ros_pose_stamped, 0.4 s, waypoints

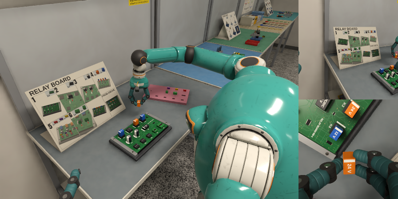R 484 -123 127, 4 1 -100, 89 45 4, 10, tips 0 -13 145, 12 15 147, -12 14 147. L 349 478 326, 76 -64 -7, -64 -77 6, 126, tips 0 75 145, 12 -74 147, -12 -74 147. Base. Camera 61 555 664, 40 -74 -55, -88 -47 -1
right_pose: {position: {x: 0.4844, y: -0.1234, z: 0.1272}, orientation: {x: 0.526, y: 0.850, z: 0.014, w: 0.015}}
right_gripper: {position: 0.0100}
right_thumb: {thumb_x: 0.0000, thumb_y: -0.0129, thumb_z: 0.1451}
right_index: {index_x: 0.0115, index_y: 0.0146, index_z: 0.1467}
right_middle: {middle_x: -0.0115, middle_y: 0.0137, middle_z: 0.1465}
left_pose: {position: {x: 0.3490, y: 0.4785, z: 0.3259}, orientation: {x: 0.694, y: -0.232, z: 0.633, w: 0.251}}
left_gripper: {position: 0.1261}
left_thumb: {thumb_x: 0.0000, thumb_y: 0.0751, thumb_z: 0.1454}
left_index: {index_x: 0.0115, index_y: -0.0741, index_z: 0.1465}
left_middle: {middle_x: -0.0115, middle_y: -0.0741, middle_z: 0.1465}
base: {forward: 0.0000, left: 0.0000, turn_left: 0.000}

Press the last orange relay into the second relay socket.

right_pose: {position: {x: 0.4754, y: -0.0224, z: 0.1032}, orientation: {x: 0.737, y: 0.676, z: 0.014, w: 0.022}}
right_gripper: {position: 0.0000}
right_thumb: {thumb_x: 0.0000, thumb_y: 0.0078, thumb_z: 0.1351}
right_index: {index_x: 0.0115, index_y: -0.0019, index_z: 0.1401}
right_middle: {middle_x: -0.0115, middle_y: -0.0032, middle_z: 0.1396}
left_pose: {position: {x: 0.3489, y: 0.4786, z: 0.3259}, orientation: {x: 0.694, y: -0.232, z: 0.633, w: 0.251}}
base: {forward: -0.0002, left: -0.0001, turn_left: 0.000}
